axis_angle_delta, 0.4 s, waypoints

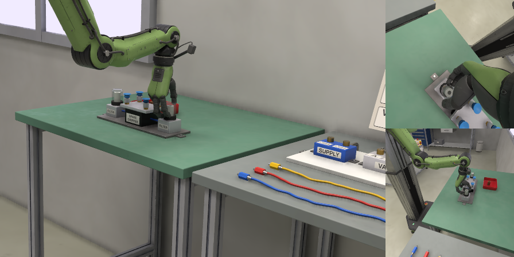R 552 -170 923, 55 13 -83, -81 -16 -56, 42, tips 14 18 124, 23 74 125, 5 77 125, -11 43 56. Base. Camera -894 -1442 1354, 75 61 -25, 64 -77 4

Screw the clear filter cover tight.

position: 0.1 0.2 0.0; rotation: -0.01 -0.30 0.95 1.6; gripper: 4.7; thumb: 0.0 -0.3 0.0; index: 0.0 0.3 0.0; middle: 0.0 0.3 0.0; ring: 0.0 0.0 0.0
base: 0.0 0.0 0.0
